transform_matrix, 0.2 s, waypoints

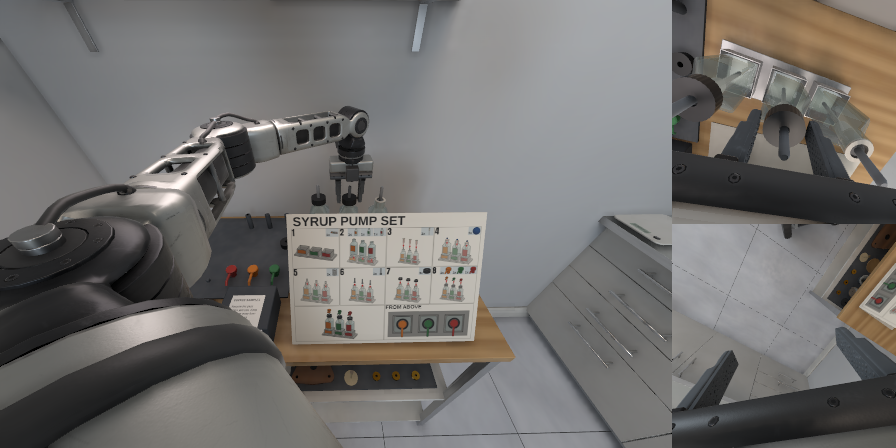R 371 -284 432, 0 0 -100, 0 100 0, 110. L 523 420 187, 1 0 -100, 75 -66 0, 50. Base. Head 44 40. Camera 101 60 545, 55 54 -64, 70 -71 0
right matrix: -1.000 0.001 0.001 0.371 0.001 1.000 0.000 -0.284 -0.001 0.000 -1.000 0.432; gripper: 0.110
left matrix: 0.657 0.754 0.006 0.523 0.754 -0.657 0.001 0.420 0.005 0.004 -1.000 0.187; gripper: 0.050
base: 0.000 0.000 0.000
head: 0.776 0.690

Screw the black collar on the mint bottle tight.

right matrix: -1.000 0.001 0.000 0.371 0.001 1.000 0.000 -0.284 0.000 0.000 -1.000 0.432
left matrix: 0.251 0.968 0.005 0.523 0.968 -0.251 0.004 0.419 0.005 0.004 -1.000 0.187
head: 0.773 0.690
